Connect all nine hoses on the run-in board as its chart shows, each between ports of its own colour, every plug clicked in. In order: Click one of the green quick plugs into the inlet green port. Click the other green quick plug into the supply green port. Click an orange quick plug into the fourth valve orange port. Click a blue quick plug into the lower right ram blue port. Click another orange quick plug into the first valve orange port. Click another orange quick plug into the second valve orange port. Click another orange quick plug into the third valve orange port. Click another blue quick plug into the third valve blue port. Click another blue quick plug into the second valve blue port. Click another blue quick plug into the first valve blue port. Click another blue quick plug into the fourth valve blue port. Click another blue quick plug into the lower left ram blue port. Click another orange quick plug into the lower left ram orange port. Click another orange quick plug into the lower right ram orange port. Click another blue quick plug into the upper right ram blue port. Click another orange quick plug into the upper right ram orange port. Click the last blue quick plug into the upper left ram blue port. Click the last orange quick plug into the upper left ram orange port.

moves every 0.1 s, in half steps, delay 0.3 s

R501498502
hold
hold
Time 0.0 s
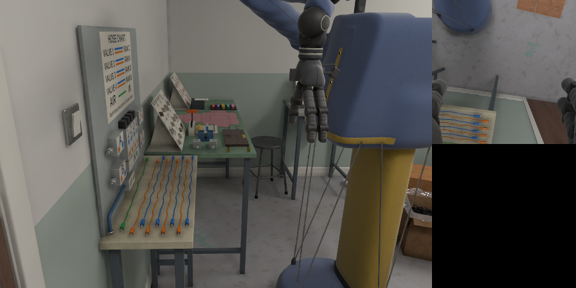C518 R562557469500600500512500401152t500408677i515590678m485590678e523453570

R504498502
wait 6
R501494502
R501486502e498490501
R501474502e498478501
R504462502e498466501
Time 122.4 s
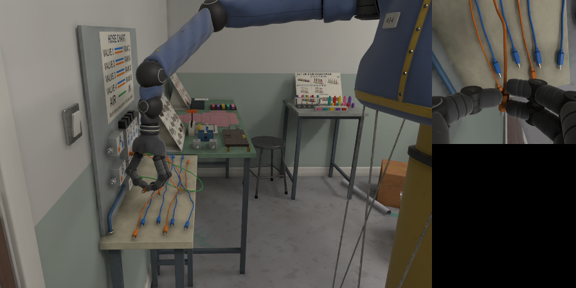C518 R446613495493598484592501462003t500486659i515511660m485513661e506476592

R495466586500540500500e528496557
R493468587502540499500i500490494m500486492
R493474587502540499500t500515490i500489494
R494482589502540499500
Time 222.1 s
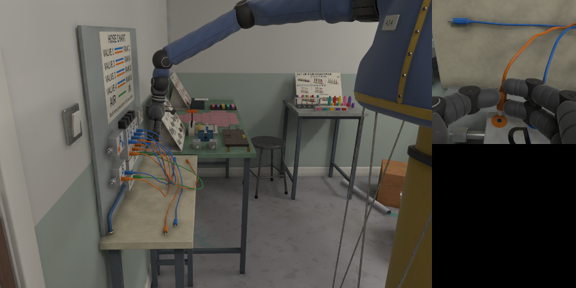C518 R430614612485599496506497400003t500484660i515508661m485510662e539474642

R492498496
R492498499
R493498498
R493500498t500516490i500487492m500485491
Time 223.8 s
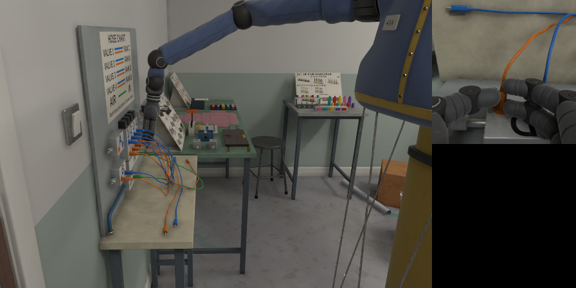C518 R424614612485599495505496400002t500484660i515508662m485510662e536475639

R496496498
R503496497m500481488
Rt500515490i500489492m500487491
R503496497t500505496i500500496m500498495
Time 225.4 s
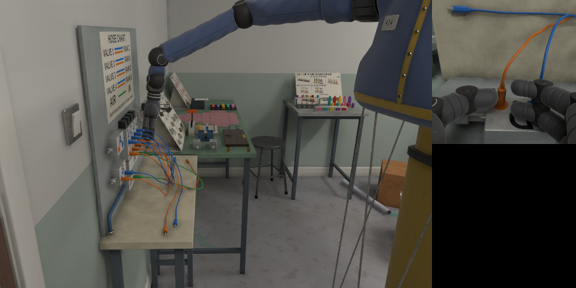C518 R425610612484599496504496400015t500481659i515517660m485519660e538474641

R530494522500530500500e496514495
R537494527500536500500e500516500
R541496532502540499500
R542498533502540499500
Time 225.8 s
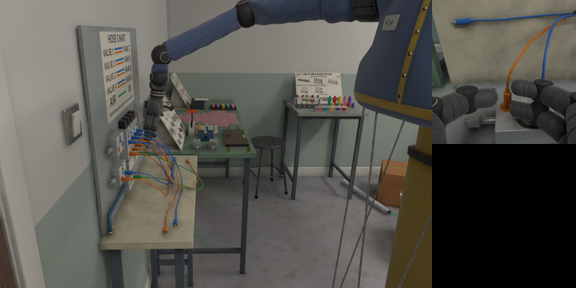C518 R429609614484599498492497400014t500481659i515517660m485518660e541473643

R541502532502540499500
R540506527502540499500
R537512524502540499500
R531520519502540499500
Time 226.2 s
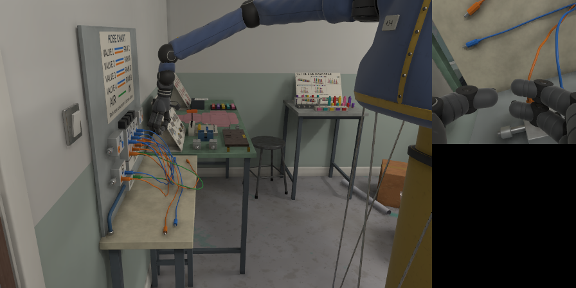C518 R437608622484599504460497408014t500481659i515517660m485518660e548474650

R525530516502540499500
R521540514502540499500e465528469
R517546512503540500500
R513546507503538500500
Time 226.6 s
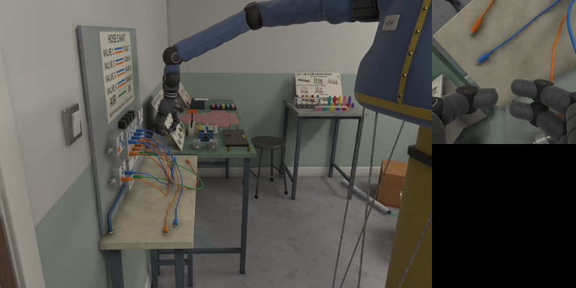C518 R443612627486599508438498421014t500481659i515517660m485518660e551475652

R515548506500538500500
R516550507500540500500
R516550507502540499500
R513548507503540500500
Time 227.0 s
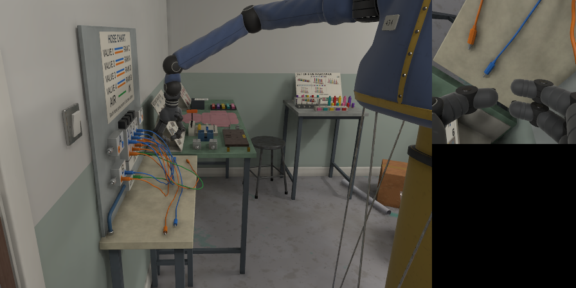C518 R446623630490599513416499445014t500481659i515517660m485518660e548480649

R513546507503540500500
R515546509502538499500
R514540504500532500500
R511532504500526500500e462540456
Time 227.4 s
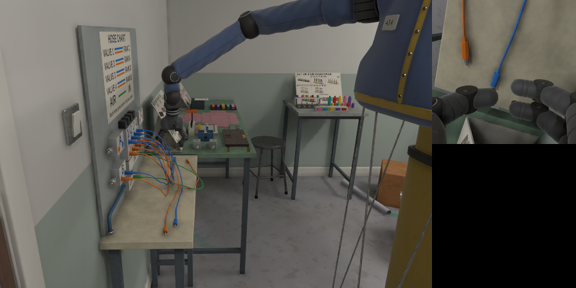C518 R448632632494599516405499469014t500481659i515517660m485518660e545485646

R511522504500518500500
R506512501501512502500
hold
hold
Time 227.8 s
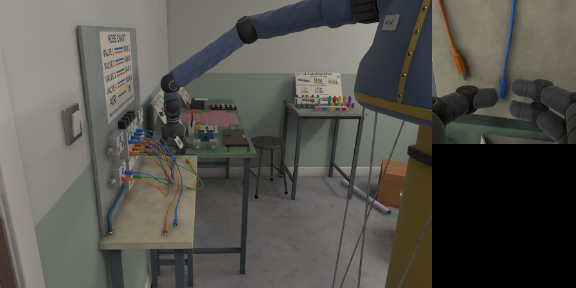C518 R450641633498599517400500490014t500481659i515517660m485518660e542490643

hold
hold
R503504497500498500500
R503508497500496500500
R503514497502494499500
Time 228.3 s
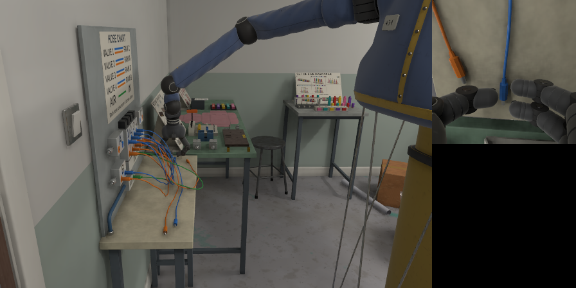C518 R451642633498598517400499494014t500481659i515517660m485518660e542491642

R503514500
R504516499500498500500
R504514499
R504514499
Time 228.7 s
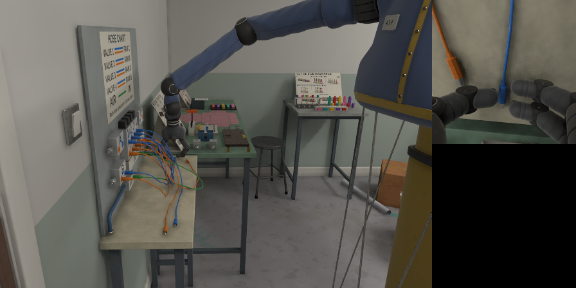C518 R450644633498598518400500491014t500481659i515517660m485518660e541492641

R503510497
hold
R503502497i500500501
Rt500504500i500497501m500496500
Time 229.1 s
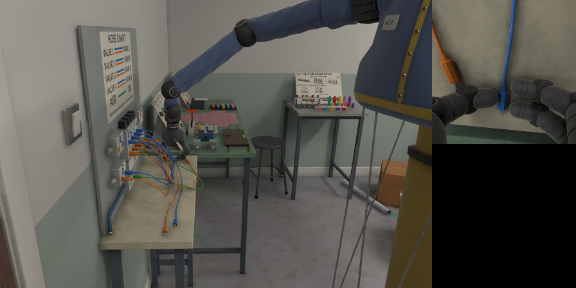C518 R450647634498598518400500490014t500481659i515517659m485518660e541494640

Rt500505500
Ri500496501m500496500
Rt500504500i500496501m500495500
Rt500499500m500501500
Ri500501501m500500501
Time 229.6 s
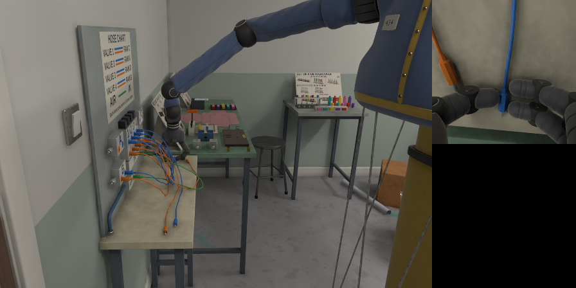C518 R450647633498598517400499490008t500484659i515515659m485515660e541494640

Rt500503498i500499500m500497499
R506492498
R504482499
R504474499i500498499
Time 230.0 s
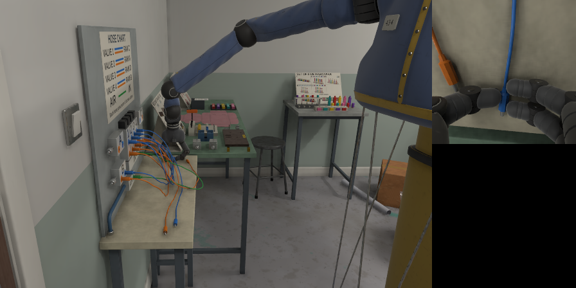C518 R450647633498598517400499490006t500484659i515512659m485514660e541494640

R504472499t500504498i500497499m500497498
R504468499m500496498
R503470497t500505498
R503480497t500505497i500496498m500495497
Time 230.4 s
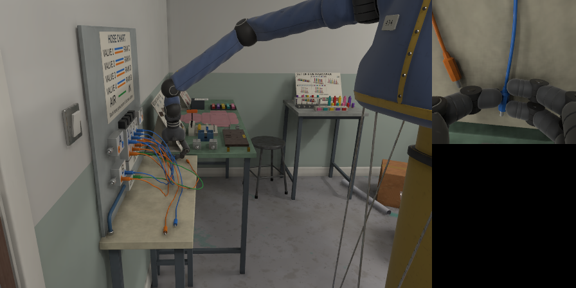C518 R450645633498598517400499490005t500486659i515513660m485513660e542493642

Rt500506497
Ri500495498m500494497
hold
Rt500507496m500493497
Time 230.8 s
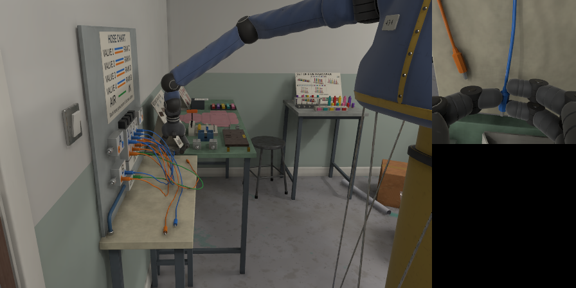C518 R450639633498598518400499490004t500486659i515512660m485513660e543490643

R505494496500498500500i500495497m500493496
R503490495500494500500t500508495i500494497m500492496
R502480493500486500500
R500470490500480500500e481500482
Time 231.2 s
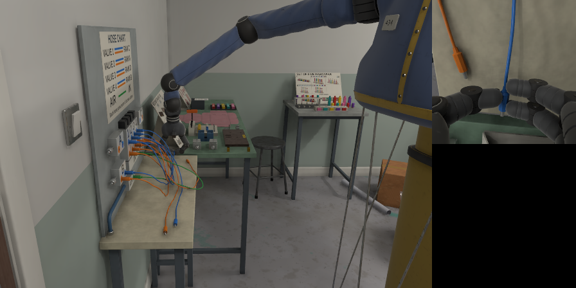C518 R450639633498598518400500490004t500486659i515512660m485513661e543490643

R498458488500472500500t500510494i500493496m500491495e480490485
R497448484499466498500e487492490
R499444483500462497500e491488492
R499444483500462500500t500511494i500492496m500490495
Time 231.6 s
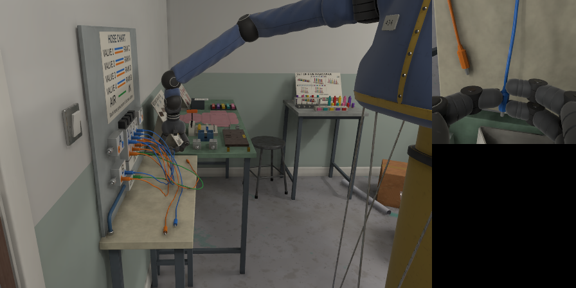C518 R450634632496598517402499479003t500487658i515511660m485513661e544486646

R495442481500460500500t500511493m500489494
R497442480499460498500t500512493i500491495
R497444480499460498500m500488494
R495446478499462498500t500512492i500490494
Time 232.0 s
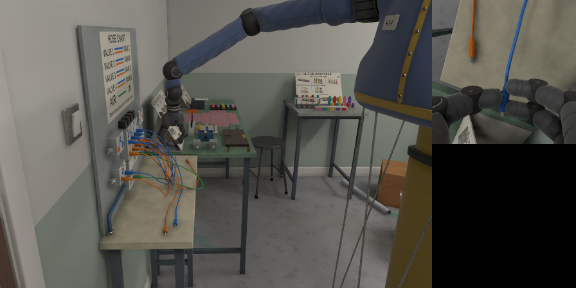C518 R449624629492598516410499456003t500487658i515511660m485513661e547481649

R494448474502462499500t500513492m500487493
R491450469500460500500e476492483
R490456462499460498500e474492480
R487460459499460498500t500514491i500488494m500486493e471492477
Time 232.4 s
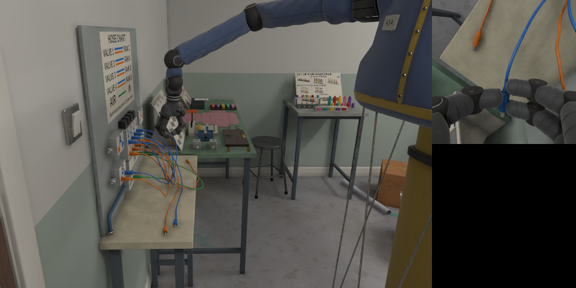C518 R447613625488599512427500432002t500487658i515511660m485513661e551476652

R487464454500460500500
R484464454500462500500t500515490i500488493m500485492
R485464453499462498500
R485462453499460498500t500517489i500487492m500484491
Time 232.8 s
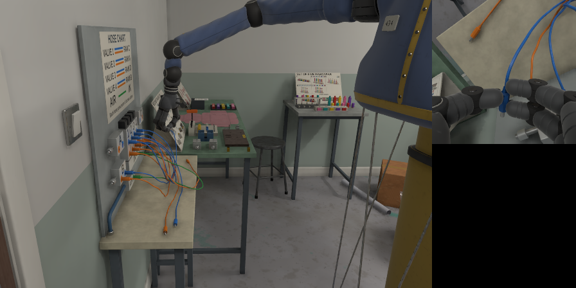C518 R444603618485599508450500413002t500487659i515511660m485513661e551472652

R485462456500460500500
R483464457500464500500
R482470461500468500500t500518488i500486491m500483490
R478476469500474500500
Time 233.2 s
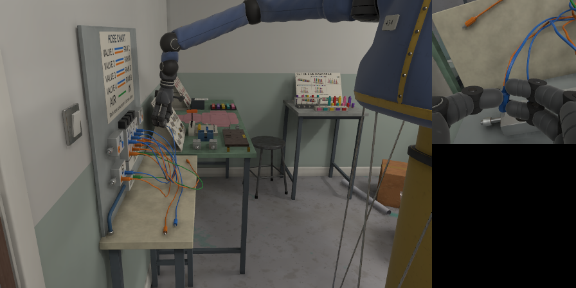C518 R440595608483599503481500402002t500487659i515511660m485513661e548468650

R477484478499482498500t500515490i500488493m500486492e457500463
R480490485499490498500t500513492i500490494m500487493e457498463
R484494493500496500500e464506465
R491496495
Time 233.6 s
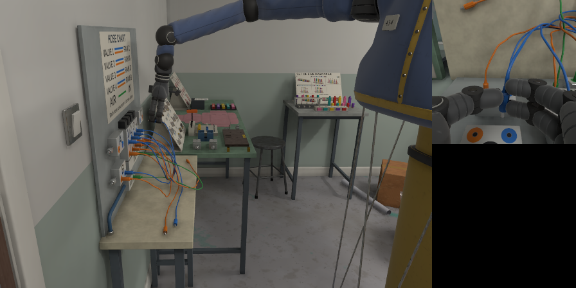C518 R436589601483599500501500400002t500488659i515511660m485513661e545467648

R497500497
hold
hold
hold
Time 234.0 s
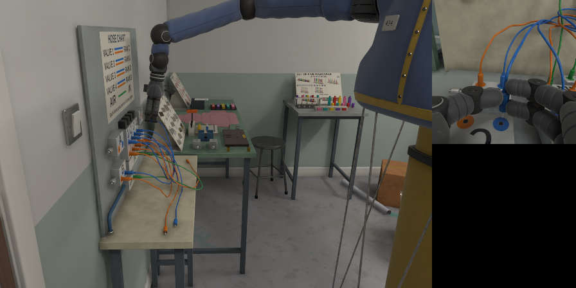C518 R431588599483599499506500400002t500487659i515511660m485513661e542465644

hold
R499498498502500496500
R494498499502500493500
R490498498501500492500t500514491i500489494m500486493
R490498498501502492500t500513491i500490494m500487493
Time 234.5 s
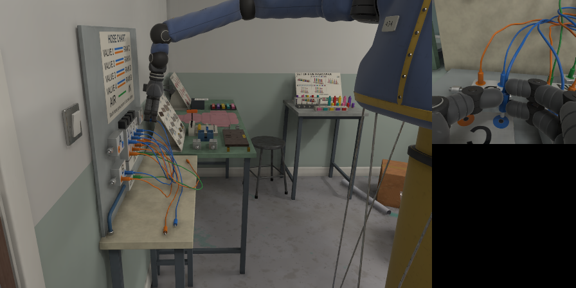C518 R431588599483599499505500400002t500487659i515511660m485513661e542465644

R492498496
R495498497
R494498499502500499500
R495498497
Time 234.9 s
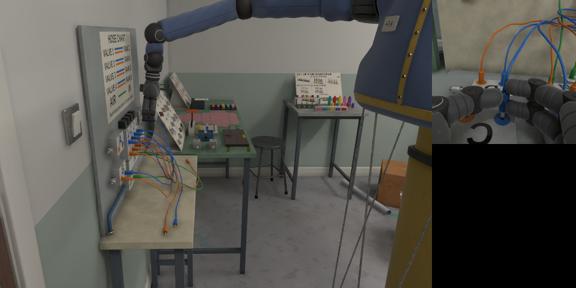C518 R429588600489599500505500400002t500487659i515511660m485513661e537464640

Rt500515490i500488493m500485492
R499498498t500517489i500487492m500484491
R499498498t500518487i500486491m500483490
hold
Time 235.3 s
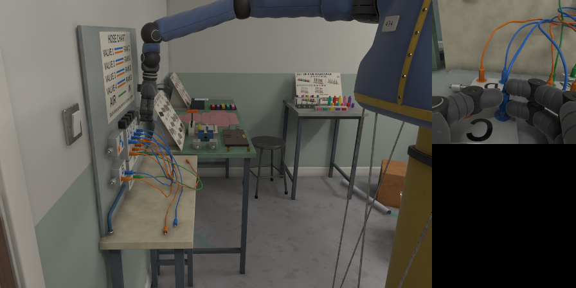C518 R427588599490599500505501400002t500487659i515511660m485513661e535464638

hold
R499498498
R495498497
R489496496
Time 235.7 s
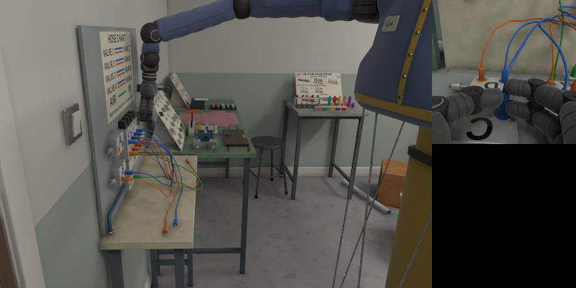C518 R427588599490599500505501400002t500487659i515511661m485513661e535464637

R486496496
R483496495
R483496495
hold
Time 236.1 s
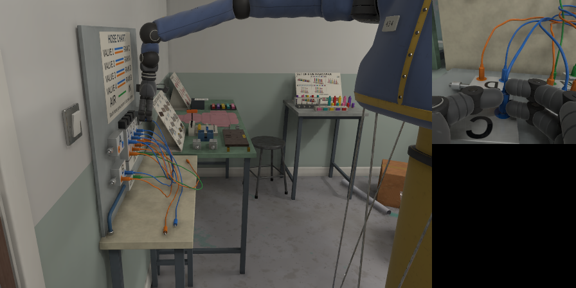C518 R426588600490599500505501400002t500488659i515511661m485514661e534465637

R488496497
hold
hold
R503498497
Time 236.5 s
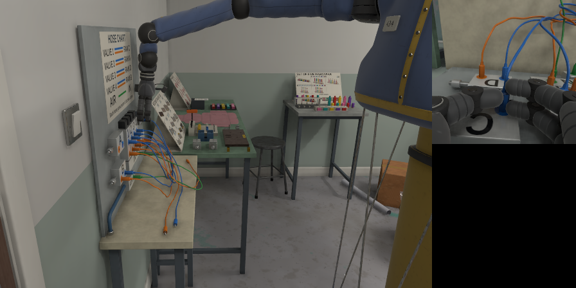C518 R425588599490600500505501400002t500488659i515511660m485514661e533465635

hold
hold
hold
hold
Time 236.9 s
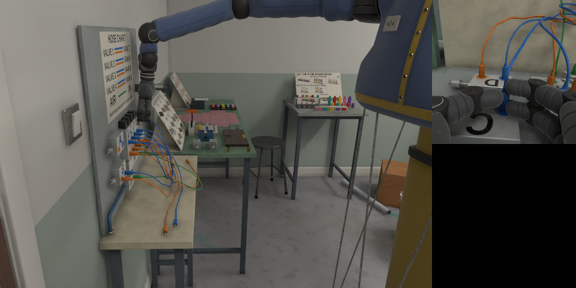C518 R425588599490599500505501400002t500488659i515511660m485513661e533465636

hold
R503496495
R506496495t500518488
Rt500513491i500490494m500488493
R507496497t500502496i500499497m500497496
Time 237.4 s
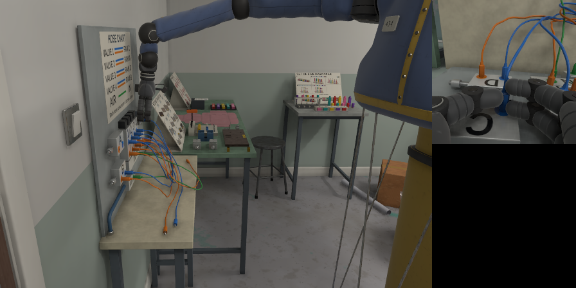C518 R425588599490599500505501400002t500487659i515511660m485513661e534465636

Rt500495500i500506500m500503499
Rt500494500i500507500m500504499
Rt500494500i500507500m500504500
Rt500497500i500503500
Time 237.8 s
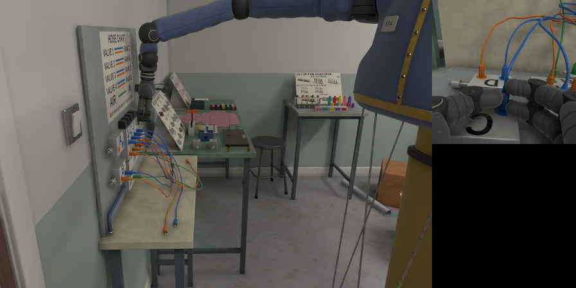C518 R425588599490599500505501400003t500487659i515511660m485513660e534465636

Rm500501500
Rt500501500
R507488497
R512478498
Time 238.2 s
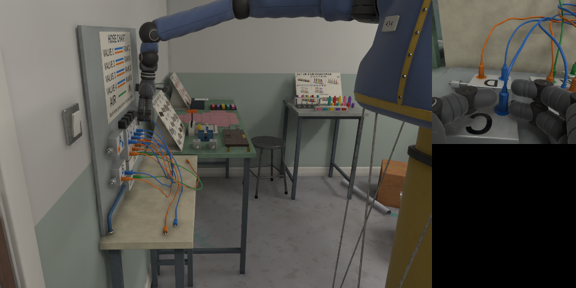C518 R425588599490599500505501400014t500481658i515518660m485517660e534465637

R516476500500504500500
R522486505500508500500
R535490515500516500500
R550490524498522501500
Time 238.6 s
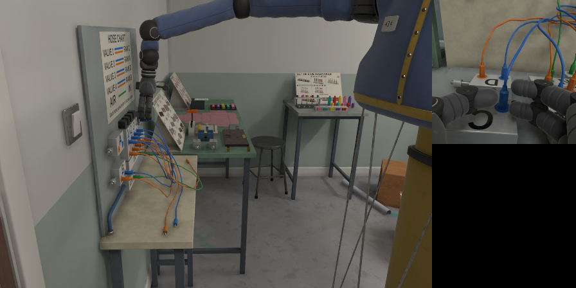C518 R427584600489599500504501400013t500482659i515518660m485517660e536463638

R567490536498530501500
R578492543501536502500e539512536
R582506545501538502500
R578520540501538502500
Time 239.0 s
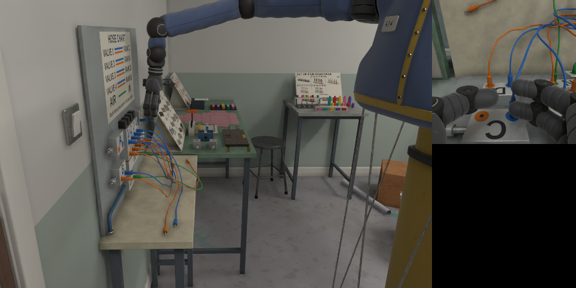C518 R434583604488599501492500400013t500482659i515518660m485517660e541464644

R569544535500540500500
R554558529500540500500
R543578522501540502500
R537590517501540502500
